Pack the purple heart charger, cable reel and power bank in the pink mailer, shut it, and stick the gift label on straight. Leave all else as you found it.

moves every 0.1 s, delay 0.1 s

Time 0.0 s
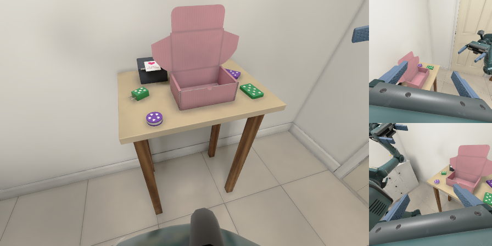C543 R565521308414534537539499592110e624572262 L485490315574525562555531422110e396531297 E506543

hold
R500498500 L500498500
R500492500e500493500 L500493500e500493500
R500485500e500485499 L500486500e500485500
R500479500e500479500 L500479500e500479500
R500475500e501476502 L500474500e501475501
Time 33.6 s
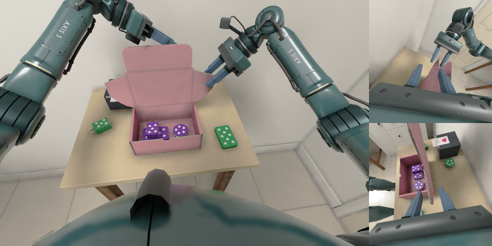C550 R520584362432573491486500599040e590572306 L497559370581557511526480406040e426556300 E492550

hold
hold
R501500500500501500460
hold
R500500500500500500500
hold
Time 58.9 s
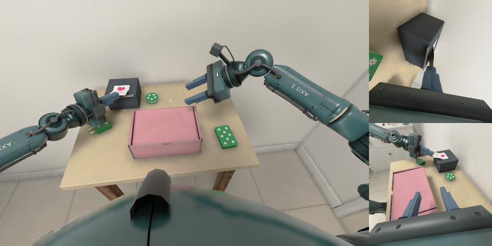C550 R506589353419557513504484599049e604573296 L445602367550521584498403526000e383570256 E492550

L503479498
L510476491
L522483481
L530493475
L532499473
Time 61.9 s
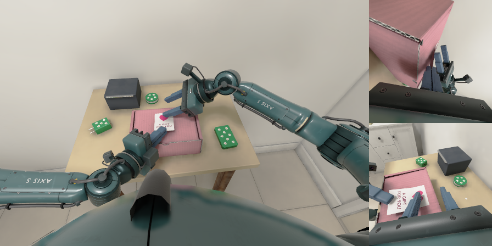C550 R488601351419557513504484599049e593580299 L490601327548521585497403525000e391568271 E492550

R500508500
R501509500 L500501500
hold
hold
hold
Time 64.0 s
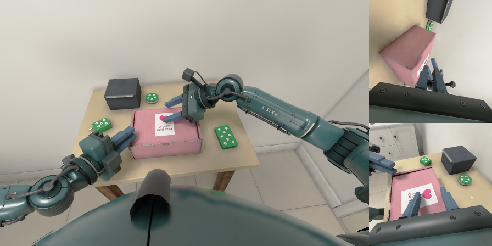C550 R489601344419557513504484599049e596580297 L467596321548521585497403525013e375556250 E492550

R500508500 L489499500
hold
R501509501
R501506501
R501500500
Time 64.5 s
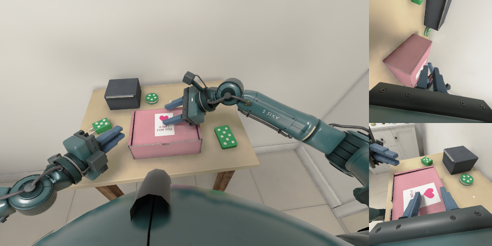C550 R489602343418556513505484599048e596581296 L460595322548521585497403525013e372553244 E492550

R502497493
R502497479
R502502476
R501507488
R500508498
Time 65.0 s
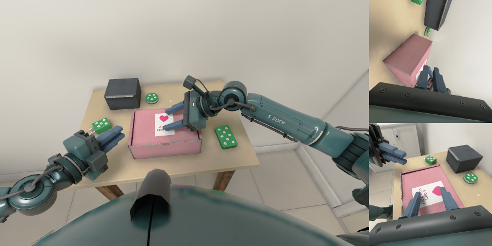C550 R490602336419557513504484599049e600581294 L461595321548521585497403525013e372553243 E492550

R500508501
hold
hold
hold
hold
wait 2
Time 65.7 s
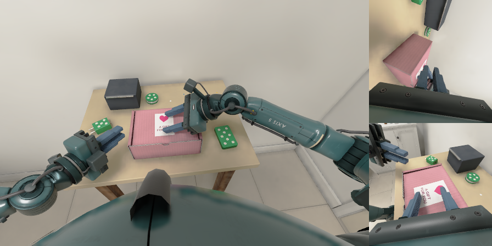C550 R490602336418556513505485599048e600582293 L461595322548521585497403525013e372553244 E492550

hold
R501508500
L500500502
hold
R501508501
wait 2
R502495501500500498540 L486496502500500500540
R506482500500500498540 L473491503500500500540
R515471500501500499540 L467489502500500500540
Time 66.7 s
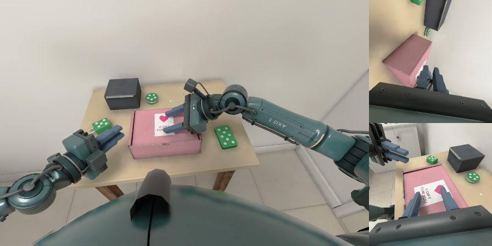C550 R490602335419557512504485599050e600581293 L458595322548521585497403525013e372552241 E492550

R527472498501499499540 L468489502500500499540
R534474498500500500540 L468489503500500499540
R535475498500500500533 L469490503500500500540
R533477497 L473492503500500500540
R529480497 L481494502500500500540
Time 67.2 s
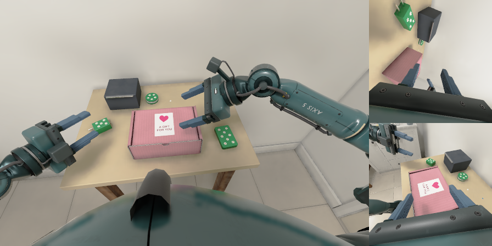C550 R505587335419558513504484599095e612572290 L440589324548521585497403525059e369543226 E492550

R523485498 L489497501500500500540
R516490499 L497499500500500500533
R507495500
R502498500
L500500500
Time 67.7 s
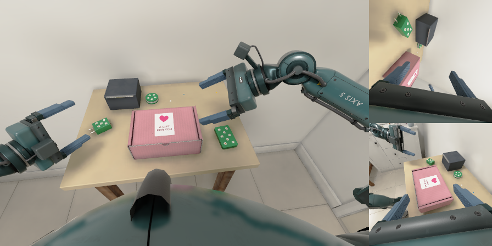C550 R515579334419558512504484599110e619565285 L435587324548521585497403526104e369541222 E492550

hold
hold
hold
hold
hold
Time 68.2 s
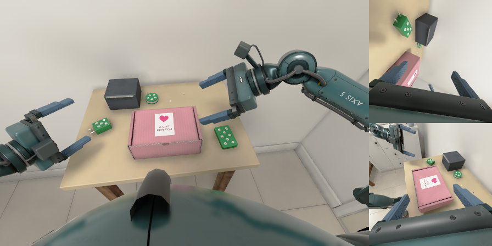C550 R516579333419558512504484599110e619565285 L435587324548521585497403526110e369541222 E492550

hold
hold
hold
hold
hold
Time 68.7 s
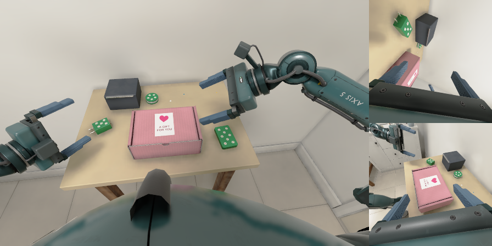C550 R515579334419558512504484599110e619565285 L435587324548521585497403526110e369541222 E492550

done
